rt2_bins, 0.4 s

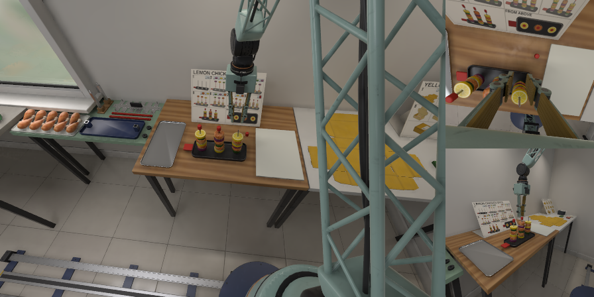R 739 218 186, -1 1 -100, 0 -100 -1, 34. Camera 55 218 786, 62 7 -78, 11 -99 0

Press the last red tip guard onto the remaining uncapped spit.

0 163 90 74 128 128 128 206
